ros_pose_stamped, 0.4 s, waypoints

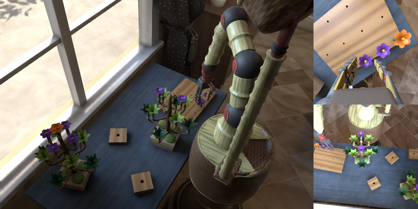R 324 -330 92, 0 1 -100, -53 -85 0, 60. Base. Camera -83 839 1390, 36 -56 -75, -82 -56 3
pose: {position: {x: 0.3239, y: -0.3300, z: 0.0915}, orientation: {x: -0.962, y: 0.274, z: 0.003, w: 0.003}}
gripper: {position: 0.0596}
base: {forward: 0.0000, left: 0.0000, turn_left: 0.000}

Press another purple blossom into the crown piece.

pose: {position: {x: 0.3239, y: -0.3300, z: 0.0755}, orientation: {x: -0.963, y: 0.269, z: 0.002, w: 0.005}}
base: {forward: 0.0007, left: 0.0000, turn_left: 0.000}
